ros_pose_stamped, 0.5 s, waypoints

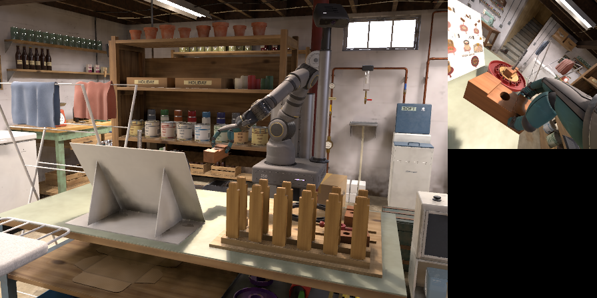R 408 -156 215, 15 -24 -96, -11 -97 22, 40, tips 12 13 104, 20 65 105, 5 65 105. Base. Camera 1756 390 461, -92 -36 -17, -37 93 1
pose: {position: {x: 0.4078, y: -0.1556, z: 0.2154}, orientation: {x: 0.988, y: -0.047, z: 0.084, w: 0.118}}
gripper: {position: 0.0400}
thumb: {thumb_x: 0.0118, thumb_y: 0.0127, thumb_z: 0.1042}
index: {index_x: 0.0203, index_y: 0.0652, index_z: 0.1050}
middle: {middle_x: 0.0051, middle_y: 0.0653, middle_z: 0.1048}
base: {forward: 0.0000, left: 0.0000, turn_left: 0.000}

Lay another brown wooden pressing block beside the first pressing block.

pose: {position: {x: 0.4157, y: -0.3366, z: 0.2914}, orientation: {x: 0.988, y: -0.061, z: 0.082, w: 0.119}}
gripper: {position: 0.0250}
thumb: {thumb_x: 0.0157, thumb_y: 0.0407, thumb_z: 0.0972}
index: {index_x: 0.0190, index_y: 0.0511, index_z: 0.1023}
middle: {middle_x: 0.0051, middle_y: 0.0521, middle_z: 0.1010}
base: {forward: 0.0000, left: 0.0001, turn_left: 0.000}
